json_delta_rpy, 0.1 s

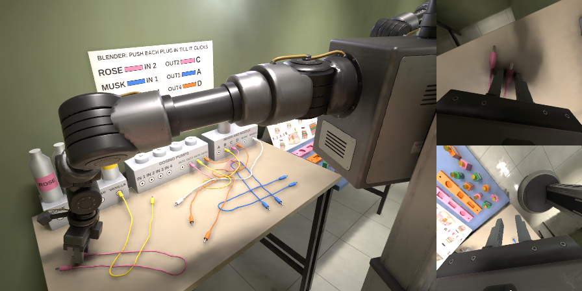R 374 -169 248, 0 0 -100, -100 -2 0, 26. L 165 805 14, 4 27 -96, 99 -13 0, 26. Camera -393 519 590, 88 -16 -45, -19 -98 -2

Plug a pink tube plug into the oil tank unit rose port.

{"left": {"grip": 0.00}}
